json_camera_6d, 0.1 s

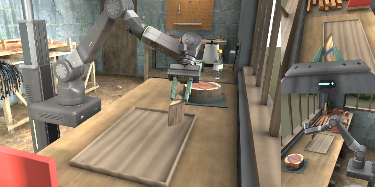R 132 12 804, -25 87 -42, -94 -10 33, 36. Base. Camera 402, 0 -96 -29
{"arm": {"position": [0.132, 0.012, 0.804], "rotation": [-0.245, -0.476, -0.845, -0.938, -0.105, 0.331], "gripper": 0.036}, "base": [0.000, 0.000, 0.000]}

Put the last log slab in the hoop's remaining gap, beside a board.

{"arm": {"position": [0.141, -0.022, 0.817], "rotation": [-0.198, -0.478, -0.856, -0.960, -0.084, 0.269], "gripper": 0.000}, "base": [0.000, 0.000, 0.000]}
